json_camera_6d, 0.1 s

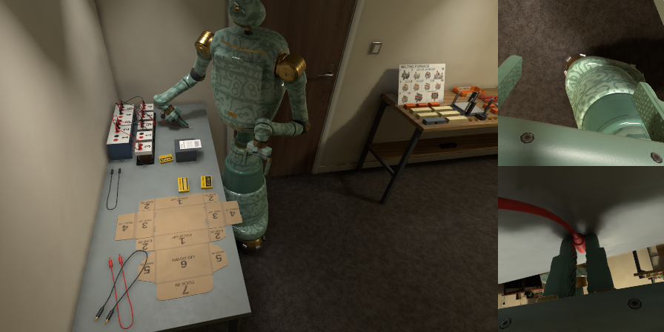R -404 -261 1883, 66 62 41, 11 -63 77, 11. L 31 7 1432, -17 85 50, -85 -38 38, 110. Base. Camera 1036, 6 -77 -64
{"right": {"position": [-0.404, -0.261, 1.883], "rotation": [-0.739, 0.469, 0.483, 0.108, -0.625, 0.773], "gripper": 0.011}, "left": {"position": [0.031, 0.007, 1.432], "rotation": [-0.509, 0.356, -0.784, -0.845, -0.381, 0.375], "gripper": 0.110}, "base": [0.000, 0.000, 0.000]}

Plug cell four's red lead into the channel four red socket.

{"right": {"position": [-0.410, -0.283, 1.862], "rotation": [-0.768, 0.447, 0.458, 0.099, -0.624, 0.775], "gripper": 0.000}, "left": {"position": [0.030, 0.007, 1.432], "rotation": [-0.509, 0.357, -0.784, -0.845, -0.381, 0.375], "gripper": 0.110}, "base": [0.000, 0.000, 0.000]}
